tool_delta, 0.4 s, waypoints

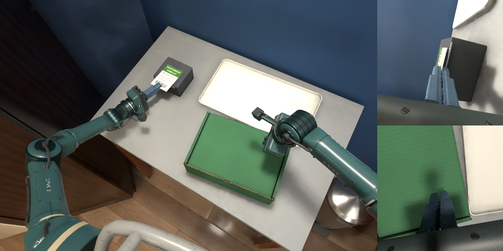R 159 784 303, -16 96 22, 41 -13 90, 4. L -208 859 572, 74 9 67, -5 100 -8, 0. Base. Camera 946, -9 90 42, 99 10 0

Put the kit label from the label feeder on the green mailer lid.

R500499499500500500503 L521444454500500500499 B500500500
